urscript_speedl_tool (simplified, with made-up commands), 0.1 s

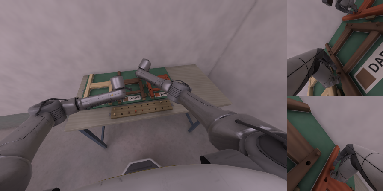R 33 592 749, 30 95 10, -22 -4 98, 8, tips 16 34 134, 18 67 135, 7 49 69, -12 46 61. L -208 591 538, -30 95 0, 5 2 -100, 11, tips 15 -31 134, 17 -69 135, 7 -47 73, -11 -44 66. Base. Camera 638, 0 77 64, 100 0 0

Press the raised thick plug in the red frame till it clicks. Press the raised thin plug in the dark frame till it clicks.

right: speedl(in_tool([-0.017, 0.003, -0.042, 0.04, 0.41, -0.04]), a=5)
right: rq_move(232)
right: set_thumb([-0.005, -0.007, 0.010])
right: set_index([0.000, 0.000, 0.000])
right: set_middle([0.000, -0.014, 0.030])
right: set_ring([0.005, -0.010, 0.022])
left: speedl(in_tool([-0.019, -0.001, -0.050, 0.00, 0.40, 0.09]), a=5)
left: rq_move(229)
left: set_thumb([0.000, 0.000, 0.000])
left: set_index([0.000, 0.000, 0.000])
left: set_middle([0.000, 0.001, 0.028])
left: set_ring([0.000, 0.001, 0.011])
set_base([0.000, 0.000, 0.00])
